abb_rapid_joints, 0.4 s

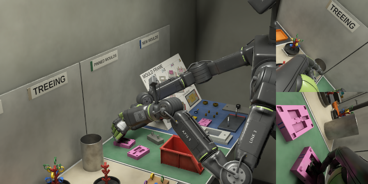R joints 63 11 -83 47 82 -25 -57, 667 -21 17, 49 -8 -87, 25 97 5, 0, tips 17 35 106, 20 53 107, 6 44 66, -10 40 59, -21 40 53. L joints 17 41 -8 123 41 -60 97, 528 198 269, 44 -82 -37, -82 -53 21, 27, tips 15 -18 124, 15 -76 126, 6 -43 74, -10 -40 66, -21 -39 59. Torso joints 466. Base. Camera 125 1388 847, 27 -89 -37, -96 -28 -4
T_ROB_R: MoveAbsJ [63.0,11.4,-82.9,46.7,81.6,-25.3,-57.4], vmax, fine, tool0;
T_ROB_R: g_MoveTo 0.0;
T_ROB_R: Set_thumb [17.4,34.7,106.1];
T_ROB_R: Set_index [19.6,53.4,107.3];
T_ROB_R: Set_middle [6.3,43.9,66.2];
T_ROB_R: Set_ring [-9.5,40.0,58.6];
T_ROB_R: Set_little [-21.2,39.9,53.0];
T_ROB_L: MoveAbsJ [17.3,41.0,-8.4,122.8,41.4,-60.1,97.4], vmax, fine, tool0;
T_ROB_L: g_MoveTo 26.9;
T_ROB_L: Set_thumb [15.0,-17.7,124.5];
T_ROB_L: Set_index [14.8,-75.8,125.6];
T_ROB_L: Set_middle [6.2,-43.4,74.3];
T_ROB_L: Set_ring [-10.1,-40.1,66.1];
T_ROB_L: Set_little [-21.4,-39.3,59.4];
Set_torso [466.2];
Set_base [0.0,0.0,0.0];

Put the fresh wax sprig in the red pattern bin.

T_ROB_R: MoveAbsJ [63.4,12.0,-83.2,47.8,80.6,-25.6,-55.9], vmax, fine, tool0;
T_ROB_R: g_MoveTo 0.2;
T_ROB_R: Set_thumb [17.6,37.1,105.1];
T_ROB_R: Set_index [19.5,51.1,106.2];
T_ROB_R: Set_middle [6.3,44.9,64.7];
T_ROB_R: Set_ring [-10.5,41.7,57.2];
T_ROB_R: Set_little [-21.1,40.9,52.4];
T_ROB_L: MoveAbsJ [17.3,41.0,-8.4,122.8,41.4,-60.2,97.4], vmax, fine, tool0;
T_ROB_L: g_MoveTo 26.4;
T_ROB_L: Set_thumb [14.5,-17.6,124.4];
T_ROB_L: Set_index [14.8,-76.0,125.6];
T_ROB_L: Set_middle [6.2,-43.5,74.4];
T_ROB_L: Set_ring [-10.1,-40.1,66.4];
T_ROB_L: Set_little [-20.6,-39.5,59.6];
Set_base [0.0,0.2,0.0];
